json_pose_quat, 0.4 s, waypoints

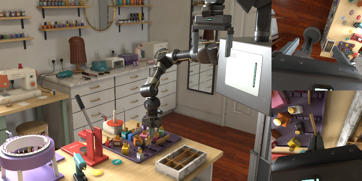R 335 -493 115, 1 0 -100, -69 73 0, 3. L 400 149 724, 0 0 -100, 45 -89 0, 110. Base. Camera 981 989 881, -33 -90 -28, -94 35 -1
{"right": {"position": [0.335, -0.493, 0.115], "rotation": [0.003, -0.370, 0.929, -0.002], "gripper": 0.003}, "left": {"position": [0.400, 0.149, 0.724], "rotation": [0.002, -0.972, -0.233, 0.001], "gripper": 0.110}, "base": [0.000, 0.000, 0.000]}

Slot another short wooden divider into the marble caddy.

{"right": {"position": [0.281, -0.408, 0.144], "rotation": [-0.001, -0.614, 0.789, 0.002], "gripper": 0.000}}
